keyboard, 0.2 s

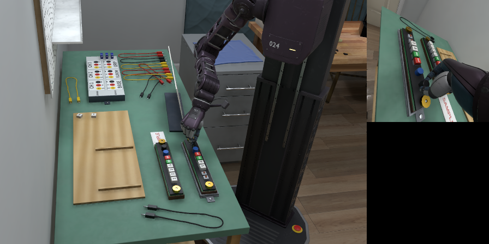R 96 841 1186, 0 100 1, -53 1 -85, 7, tips 13 26 104, 13 51 105, 5 38 53, -9 36 47, -18 35 43. Base. Camera 896, 4 54 84, 100 -7 0

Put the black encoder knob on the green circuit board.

> r7 x7 thumb -2 0 -1
